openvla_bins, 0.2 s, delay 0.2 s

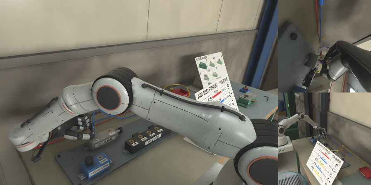R -197 177 892, 89 28 36, -21 -46 86, 0, tips 24 53 153, 26 81 155, 8 57 91, -14 61 80, -31 59 73. Base. Camera 627, 5 -91 -42

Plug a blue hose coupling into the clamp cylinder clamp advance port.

128 128 128 128 128 128 0 128 128 128 128 128 128 128 128 128 128 128 128 128 128 128 128 128 128
